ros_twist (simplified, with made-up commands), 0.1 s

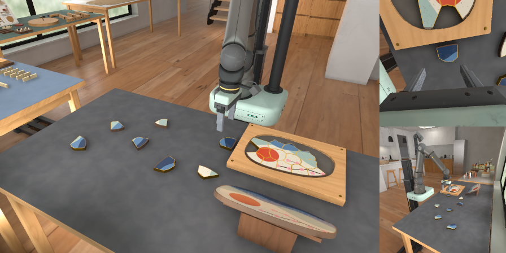R 391 78 860, 0 0 -100, 100 -8 0, 79. Base. Camera 1115 303 1339, -74 -37 -56, -46 89 1

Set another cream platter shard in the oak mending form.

twist: {linear: {x: 0.015, y: -0.173, z: -0.002}, angular: {x: 0.02, y: 0.01, z: -1.54}}
gripper: {position: 0.076}
cmd_vel: {linear: {x: 0.000, y: 0.000}, angular: {z: 0.00}}
